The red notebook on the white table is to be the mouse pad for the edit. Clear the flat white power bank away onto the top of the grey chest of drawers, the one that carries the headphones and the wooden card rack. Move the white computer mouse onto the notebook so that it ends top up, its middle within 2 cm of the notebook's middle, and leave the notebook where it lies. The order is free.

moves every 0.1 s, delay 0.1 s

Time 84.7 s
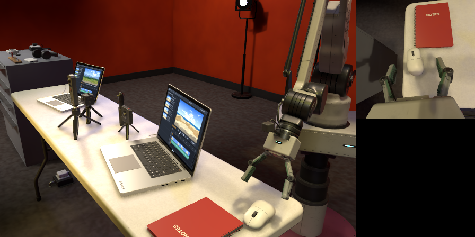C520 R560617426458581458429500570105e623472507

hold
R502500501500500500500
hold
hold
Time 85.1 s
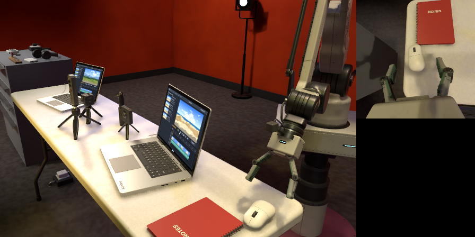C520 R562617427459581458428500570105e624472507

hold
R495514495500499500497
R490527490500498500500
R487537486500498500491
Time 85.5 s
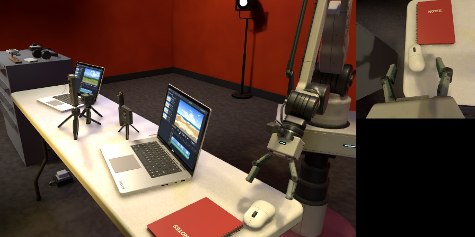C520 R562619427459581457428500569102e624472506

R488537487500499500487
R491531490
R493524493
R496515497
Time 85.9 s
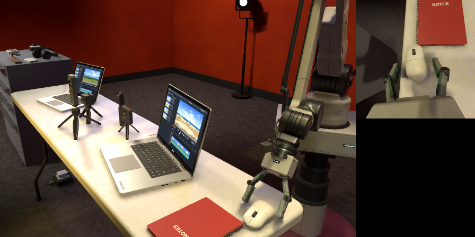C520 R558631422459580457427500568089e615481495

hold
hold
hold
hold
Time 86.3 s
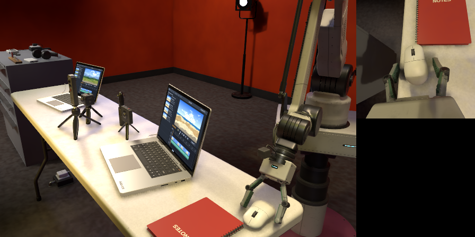C520 R557633422460581457427500568089e613484492

R500500499500499500464
hold
hold
hold
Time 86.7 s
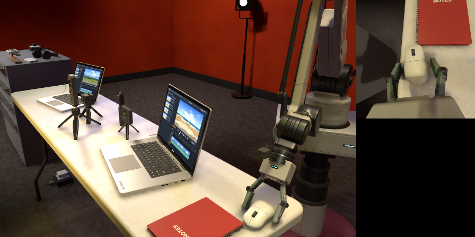C520 R557634422460581457426500568072e613484492

hold
hold
R500494500
R500484500
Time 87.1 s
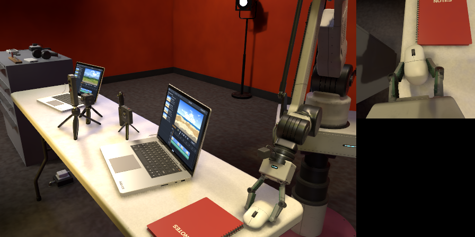C520 R557633422460581456426500568060e613484492

R495472499500501500500
R485461497500502500500
R470462493500504500500
R454473490500506500500
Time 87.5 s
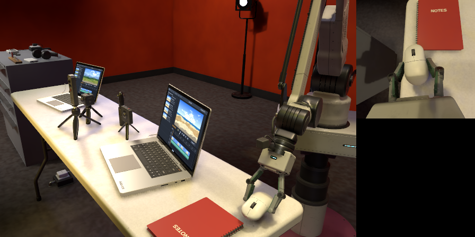C520 R555624421460581458427500569060e616479498

R441486487499508501500
R434495485499508501500
R433501485499508501500
R434507485500508501500
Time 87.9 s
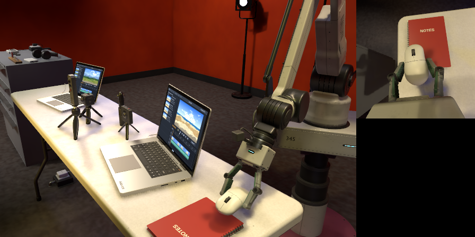C520 R536619417457581461433500574060e613479501

R441512487500507501500
R454516490500505501500
R469515493
R484510496
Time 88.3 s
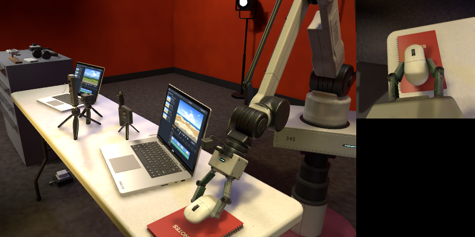C520 R517623412454581464439500579060e604487496

R492505499500501500500
hold
R499501500
hold
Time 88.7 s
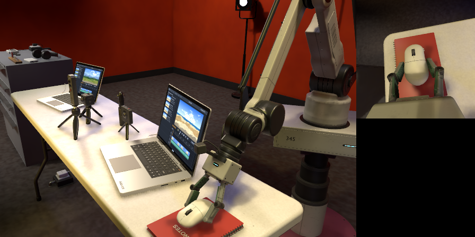C520 R514625412453581464439500580060e601490494

hold
R500506500
R500511500
R500515500
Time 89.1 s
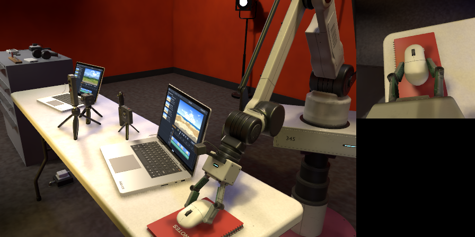C520 R514626412453581464439500580060e600490494

R500514500
R500510500
hold
hold
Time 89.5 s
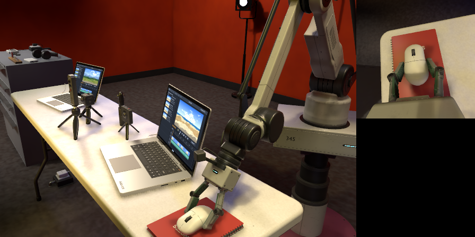C520 R514630411453581464439500580060e599493492

hold
R500502500500500500534
hold
hold
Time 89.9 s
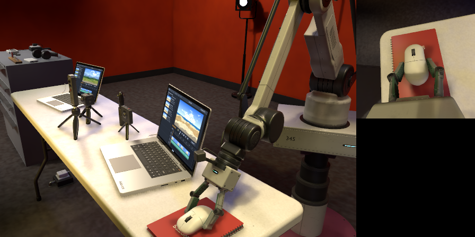C520 R514631412453581464439500580064e598493492

R500500500
hold
hold
R501498500
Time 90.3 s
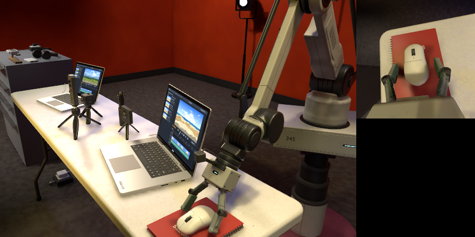C520 R514631411453581464439500580094e598493492

R503489502
R506478504
R510465508
R514455511500500500507
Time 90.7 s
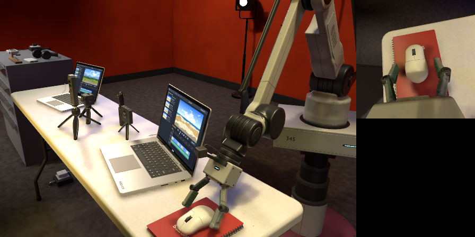C520 R515626412453581464439500580094e600491493

R517449513
R520447515500500500509
R522449517
R523452517
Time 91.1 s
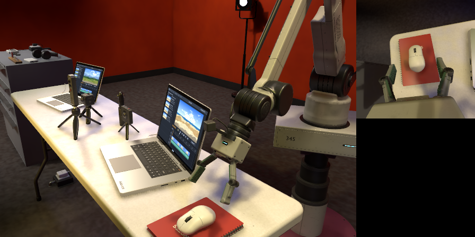C520 R521610417453581465439500580105e609480502

R520460515
R516470512
R510482508
hold
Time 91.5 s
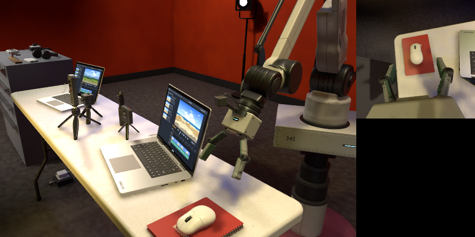C520 R527597422453581465440500580105e620471513

R502497501
hold
hold
hold
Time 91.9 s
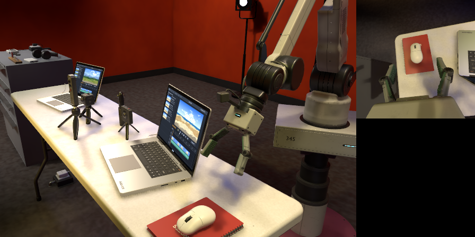C520 R528596422453581465439500580105e622470515

hold
hold
hold
hold
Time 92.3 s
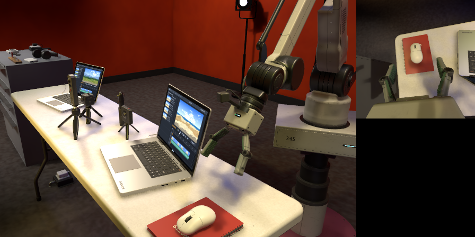C520 R528596422453581465439500580105e622470515

hold
hold
hold
hold
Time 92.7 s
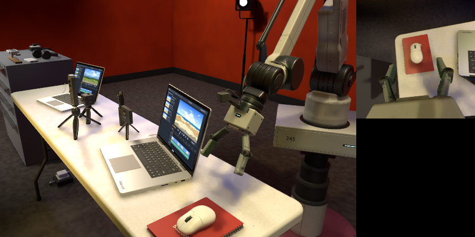C520 R528596422453581465439500580105e622470515

hold
hold
hold
hold
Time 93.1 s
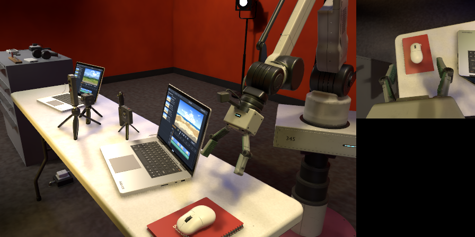C520 R528596422453581465439500580105e622470515

done
